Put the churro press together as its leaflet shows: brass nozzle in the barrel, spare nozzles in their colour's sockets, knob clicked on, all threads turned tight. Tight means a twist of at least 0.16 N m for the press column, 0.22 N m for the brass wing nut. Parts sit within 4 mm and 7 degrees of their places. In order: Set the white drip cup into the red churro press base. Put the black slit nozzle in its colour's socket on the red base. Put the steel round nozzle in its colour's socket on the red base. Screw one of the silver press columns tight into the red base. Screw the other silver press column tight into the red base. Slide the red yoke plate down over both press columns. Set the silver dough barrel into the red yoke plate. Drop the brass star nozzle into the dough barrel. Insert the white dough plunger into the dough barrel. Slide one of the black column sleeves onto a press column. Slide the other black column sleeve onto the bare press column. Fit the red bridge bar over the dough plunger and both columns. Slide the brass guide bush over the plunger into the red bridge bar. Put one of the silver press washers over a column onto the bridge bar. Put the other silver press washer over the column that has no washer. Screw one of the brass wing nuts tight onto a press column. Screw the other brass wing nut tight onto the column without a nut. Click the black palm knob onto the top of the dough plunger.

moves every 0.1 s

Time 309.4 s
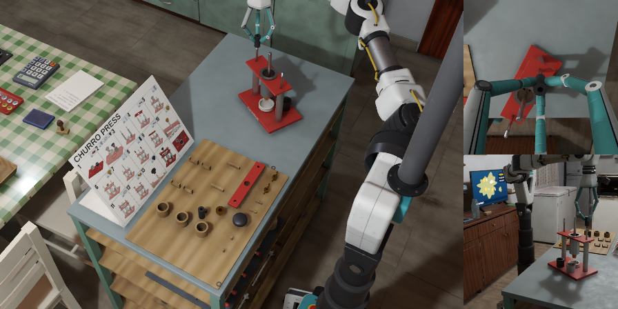C552 R525794608499600501587500549016t500486699i512507699m487508699e598731554

R501517497
R501528498
R501534498
R500534498
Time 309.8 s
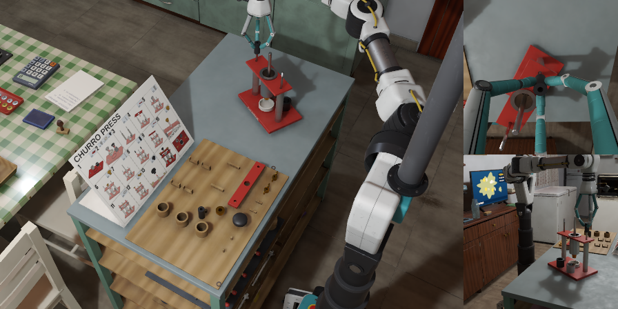C552 R525803608499600501587500549016t500486699i512507699m487508699e599734555

R500531497
R501522498
R501514498
R501506498
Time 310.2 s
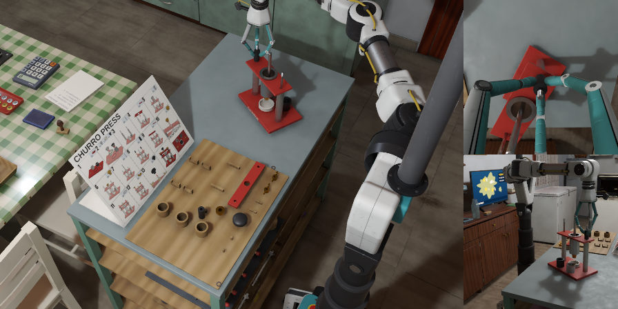C552 R525810608499600501587500549016t500486699i512507699m487508699e600738556

hold
hold
hold
Rt500508498i491493497m509494497
Rt500503499i497497499m503498499
